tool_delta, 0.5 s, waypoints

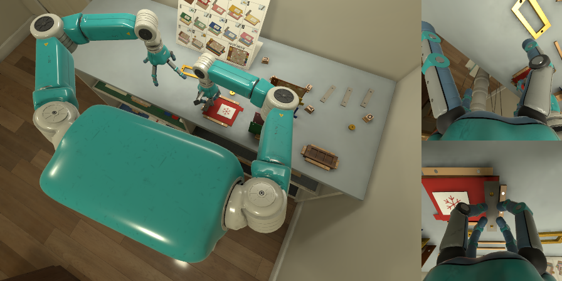R -56 795 484, 0 100 -1, -30 1 95, 25, tips 0 -18 122, 21 0 123, 0 21 123, -20 0 123. L -231 682 560, 0 100 0, 46 0 89, 124, tips 0 69 123, 96 0 109, 0 -69 123, -95 0 110. Base. Camera 845, -6 94 34, 100 6 0

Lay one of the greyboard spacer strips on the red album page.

R500500512500500500485t500508496i487500494m500487494r514500493 L500500500t500500500i500500500m500500500r498500499
